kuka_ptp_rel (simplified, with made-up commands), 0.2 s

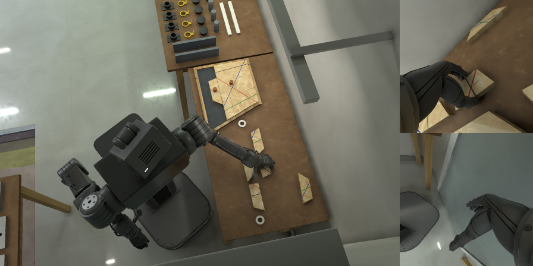R joints -60 4 -2 136 -1 -58 5, 129 -197 92, -32 0 -95, 95 0 -32, 81, tips 13 -10 103, 18 89 104, 3 90 105, -11 90 102, -24 88 86. L joints -26 13 23 95 -8 -50 55, 273 481 15, 0 0 -100, -48 -88 0, 44, tips 13 -10 104, 20 -67 105, 6 -67 105, -8 -34 54, -18 -33 49. Torso joints 927. Base. Camera 433 -44 1645, -30 23 -93, 66 76 -3

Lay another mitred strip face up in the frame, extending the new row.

L: PTP_REL {A1 -0.60, A2 0.21, A3 0.28, A4 1.66, A5 0.65, A6 -1.17, A7 -0.35}
L: GRIP(28.7)
L: SET_thumb({thumb_x 0.1, thumb_y -2.9, thumb_z -1.5})
L: SET_index({index_x -0.1, index_y 2.0, index_z -0.6})
L: SET_middle({middle_x -0.3, middle_y 3.5, middle_z -0.9})
L: SET_ring({ring_x 0.0, ring_y 0.0, ring_z -1.3})
L: SET_little({little_x -0.2, little_y -0.4, little_z -1.3})
